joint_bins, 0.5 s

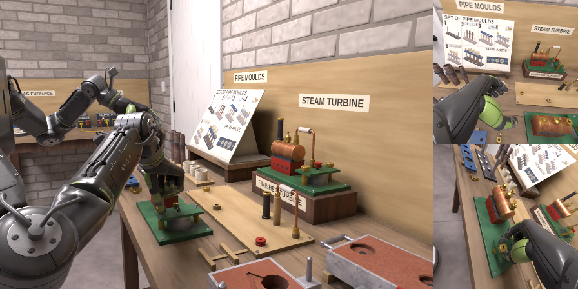R joints 34 42 -39 124 52 -78 10, 416 -120 921, 1 0 -100, 70 72 0, 0, tips 4 36 124, 26 57 125, 7 44 69, -9 40 62, -22 41 56. L joints 30 54 -17 134 49 -79 84, 457 189 1058, 23 -60 -77, -93 -36 0, 62, tips 15 -8 124, 21 -85 125, 4 -86 126, -13 -86 122, -28 -88 109. Torso joints 440. Camera 252 -819 1196, 40 90 -18, 91 -41 -1

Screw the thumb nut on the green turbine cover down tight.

128 128 128 128 128 128 128 0 133 127 127 124 129 128 128 128 128 128 128 129 128 128 128 128 128 128 128 128 128 128 165 128 128 128 128 128 128 128 128 128 128 128 128 128 128 128 128
